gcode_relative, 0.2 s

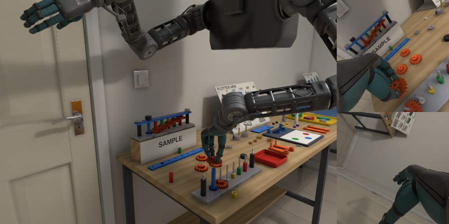R 744 -135 534, 53 -72 -44, 75 64 -15, 96, tips 15 -12 123, 21 106 124, 4 106 125, -13 107 122. L 309 88 104, 1 0 -100, 23 97 0, 20, tips 15 -28 124, 24 -65 126, 6 -62 125, -11 -43 56. Base. Camera 923 579 451, -62 -75 -23, -77 64 -2

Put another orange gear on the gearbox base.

T2 G91 G1 X-12.1 Y23.8 Z5.8 A-0.1 B0.4 C-3.4 S5.0
